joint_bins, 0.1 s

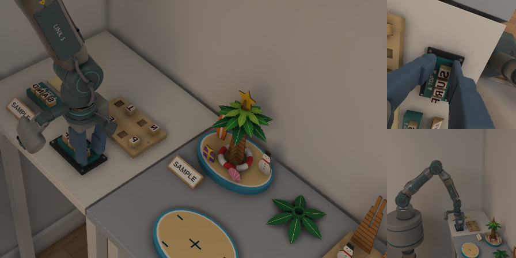R joints 10 43 117 0 19 -98, 500 -81 852, 1 0 -100, -100 3 -1, 28. Torso joints 247. Camera -76 -844 1928, 54 44 -71, 69 -72 9

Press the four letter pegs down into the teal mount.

129 125 129 128 129 127 81 128
